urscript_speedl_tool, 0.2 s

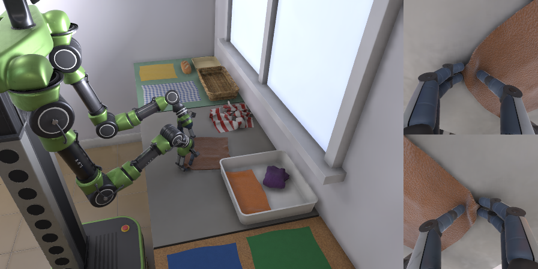R -72 957 1044, 4 100 4, -65 5 -75, 23, tips 0 -19 145, 12 23 146, -12 20 146. L -84 957 1237, 4 100 -3, 76 -5 -65, 23, tips 0 19 145, 12 -20 147, -12 -22 147. Base. Camera 975, 0 60 80, 100 1 0

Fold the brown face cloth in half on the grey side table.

speedl(in_tool([0.000, -0.017, 0.002, 0.00, 0.00, 0.00]), a=5) # right
rq_move(223) # right
set_thumb([0.000, 0.015, -0.001]) # right
set_index([0.000, -0.015, -0.001]) # right
set_middle([0.000, -0.012, 0.000]) # right
speedl(in_tool([0.001, 0.020, 0.002, 0.00, 0.00, 0.00]), a=5) # left
rq_move(224) # left
set_thumb([0.000, -0.014, -0.001]) # left
set_index([0.000, 0.014, 0.000]) # left
set_middle([0.000, 0.014, 0.000]) # left
set_base([0.000, 0.000, 0.00])
